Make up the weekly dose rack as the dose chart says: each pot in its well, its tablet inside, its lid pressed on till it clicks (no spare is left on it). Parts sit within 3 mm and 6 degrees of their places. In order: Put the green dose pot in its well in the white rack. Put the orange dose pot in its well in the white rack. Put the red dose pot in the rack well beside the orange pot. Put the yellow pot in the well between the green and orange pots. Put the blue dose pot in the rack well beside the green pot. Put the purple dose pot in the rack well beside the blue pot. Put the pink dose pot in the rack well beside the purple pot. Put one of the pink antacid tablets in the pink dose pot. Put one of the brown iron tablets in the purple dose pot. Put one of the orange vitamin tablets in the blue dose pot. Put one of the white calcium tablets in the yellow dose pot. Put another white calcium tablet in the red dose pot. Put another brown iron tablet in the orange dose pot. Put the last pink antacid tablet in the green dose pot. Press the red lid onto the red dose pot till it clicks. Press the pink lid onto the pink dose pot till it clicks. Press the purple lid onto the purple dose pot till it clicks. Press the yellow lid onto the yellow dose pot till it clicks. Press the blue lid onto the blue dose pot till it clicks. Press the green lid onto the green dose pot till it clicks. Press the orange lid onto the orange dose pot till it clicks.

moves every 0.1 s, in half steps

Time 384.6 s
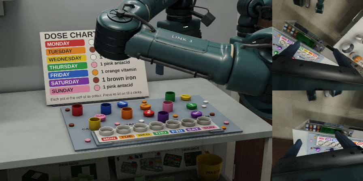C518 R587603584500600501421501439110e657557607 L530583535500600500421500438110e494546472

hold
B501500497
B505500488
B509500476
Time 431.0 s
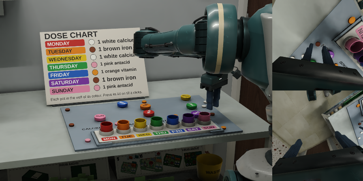C518 R650603619501600500400501509110e717557589 L574651643500600500432500426030e512581603

hold
L500504500500500500496
L500522500
L500538500500500500494
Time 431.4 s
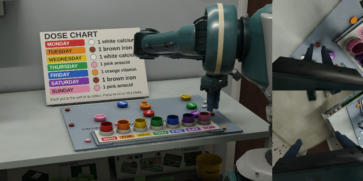C518 R650603619501600500400501509110e717557589 L574652643500600500433500426026e513582603

L500530500
L500512500500500500496
L500504500
L500504500500500500497
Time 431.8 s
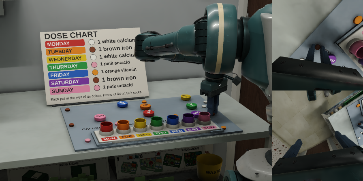C518 R650603619501600500400501509110e717557589 L574657643500600500433500426017e513584603

hold
hold
hold
L490480487
L478458476
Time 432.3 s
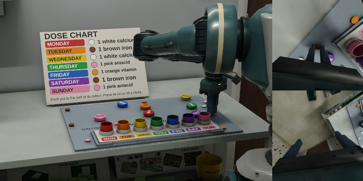C518 R650603619501600500400501509110e717557589 L573654641500600500432500426017e512583603

L463444462
L452446447
L444454438
L441462433
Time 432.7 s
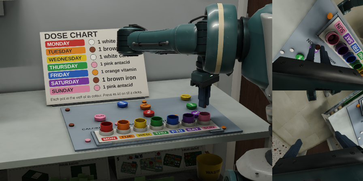C518 R650603619501600500400501509110e717557589 L562643629500600500433500426017e500577595

L440480431
L440502431
L448520440
L459526455
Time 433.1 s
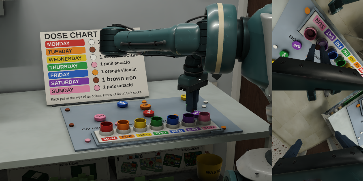C518 R650603619501600500400501509110e717557589 L550644616500600500433500426017e487574581

L478518476
hold
L500500500
hold
L500500500500500500513
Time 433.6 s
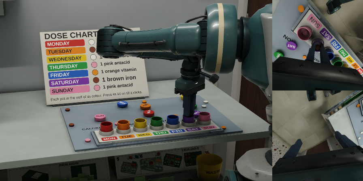C518 R650603619501600500400501509110e717557589 L549646614500600500432500426017e485574577

hold
hold
hold
hold
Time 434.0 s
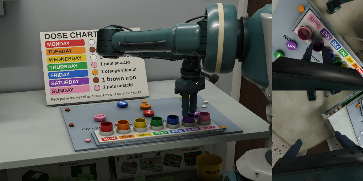C518 R650603619501600500400501509110e717557589 L549646614500600500432500426030e485574577

hold
hold
hold
L490484527
L479476555
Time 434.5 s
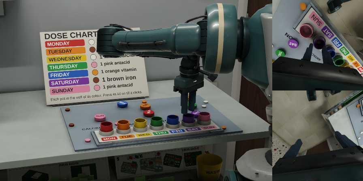C518 R650603619501600500400501509110e717557589 L547643618500600500433500426030e486574578

L469498577e509490518
L466530588
L470540581
L476536566
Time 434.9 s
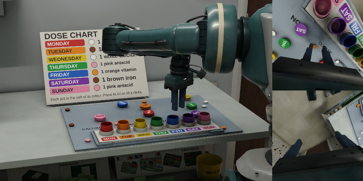C518 R650603619501600500400501509110e717557589 L541649635500600499433500426030e489574583

L486522539
hold
hold
hold
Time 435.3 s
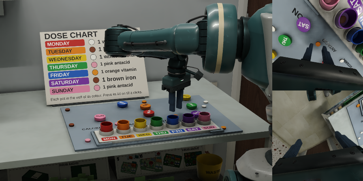C518 R650603619501600500400501509110e717557589 L539651638500600500432500426030e491575585

hold
hold
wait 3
L502522499500500500496
L501540497500500500492
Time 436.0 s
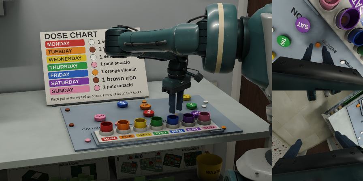C518 R650603619501600500400501509110e717557589 L540654637500600500432500426026e491576585

L499532498
L498514501500500500496
hold
L502502499500500500497
L502502499
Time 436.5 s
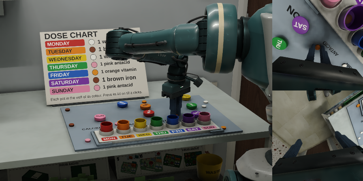C518 R650603619501600500400501509110e717557589 L539657638500600500433500426017e492578585

L500504500
hold
hold
L498480485
L496456470
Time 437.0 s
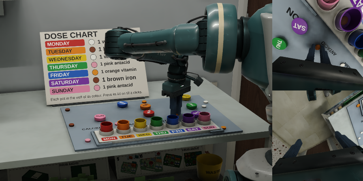C518 R650603619501600500400501509110e717557589 L539654635500600500432500426017e491577584

L490440452
L488442433
L486458418
L484478412
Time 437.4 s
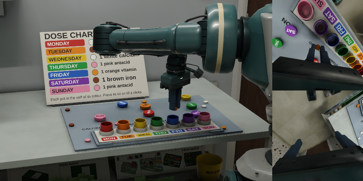C518 R650603619501600500400501509110e717557589 L537643620500600500433500426017e483571574

L486502422
L489518439
L496516465
hold
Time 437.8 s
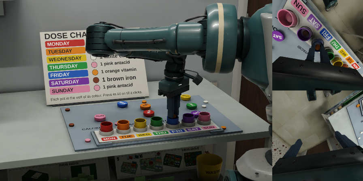C518 R650603619501600500400501509110e717557589 L535645610500600500432500426017e479570564

hold
hold
L500500500
L500500500500500500513
hold
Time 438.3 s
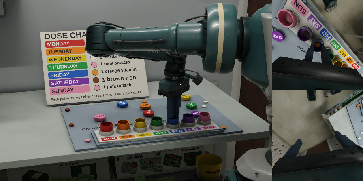C518 R650603619501600500400501509110e717557589 L535646610500600500432500426028e479570564

hold
hold
hold
hold
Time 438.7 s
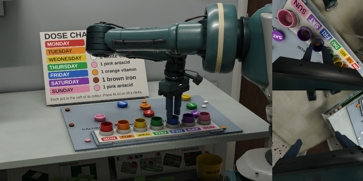C518 R650603619501600500400501509110e717557589 L535646610500600500433500426030e479570564

hold
hold
L514490524500494500500
L533480550500490500500
L548486572500486500500e537512578
